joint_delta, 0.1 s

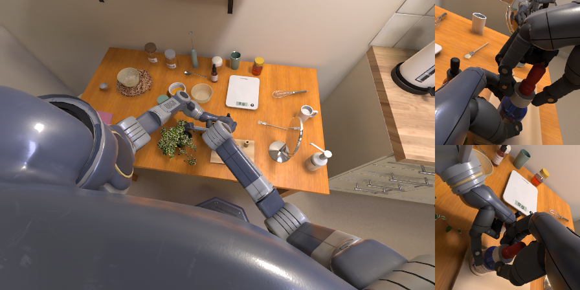R joints -45 22 -15 75 -24 -74 55, 410 139 124, -1 0 -100, 99 13 -1, 25, tips 16 26 124, 24 66 125, 6 66 125, -10 40 61, -21 40 55. L joints 42 39 -71 34 108 -82 -54, 414 141 74, -60 -57 -56, -69 73 0, 37, tips 16 -18 124, 24 -70 125, 7 -71 125, -10 -43 56, -22 -42 50. Torso joints 695. Base. Head 22 66. Camera 89 25 783, 38 15 -91, 38 -93 0

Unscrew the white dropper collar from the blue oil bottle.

R574462491549637601207485t500514496i499493498m500494498r500500498l500500498 L499500500499501499500484t503467490i498515496m500514496r500501500l500500500 B500500500 E500500
